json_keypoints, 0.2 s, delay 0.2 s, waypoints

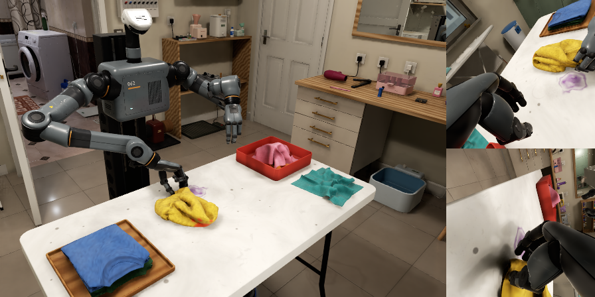R 527 -127 25, 57 1 -82, 0 100 1, 28, tips 17 25 123, 26 69 124, 6 69 125, -13 41 67. L 552 122 182, 0 0 -100, -82 57 0, 29, tips 17 -24 124, 26 -70 125, 6 -70 125, -13 -40 67. Base. Camera 1432 -777 735, -64 63 -43, 69 72 4
{"right": {"points": [459.4, -128.2, 124.2, 527.4, -151.3, 25.1, 527.2, -103.4, 25.3], "thumb": [16.9, 24.6, 123.3], "index": [25.5, 69.0, 124.2], "middle": [5.6, 68.9, 124.8], "ring": [-13.1, 40.5, 67.2]}, "left": {"points": [552.2, 122.1, 302.4, 531.4, 136.2, 182.5, 572.0, 107.9, 182.3], "thumb": [16.6, -23.9, 123.6], "index": [25.6, -69.8, 124.7], "middle": [5.6, -70.0, 124.7], "ring": [-13.1, -40.3, 66.7]}, "base": [0.0, 0.0, 0.000]}

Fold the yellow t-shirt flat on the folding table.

{"right": {"points": [458.7, -129.0, 124.3, 526.6, -138.2, 25.3, 526.5, -118.2, 25.4], "thumb": [19.0, 46.1, 117.2], "index": [24.6, 59.2, 122.2], "middle": [5.6, 57.7, 120.7], "ring": [-13.1, 40.6, 63.4]}, "left": {"points": [551.2, 121.1, 302.4, 530.6, 135.1, 182.5, 570.8, 107.1, 182.3], "thumb": [16.7, -24.4, 123.6], "index": [25.3, -69.0, 124.6], "ring": [-13.4, -41.1, 65.5]}, "base": [-0.1, 0.0, 0.000]}
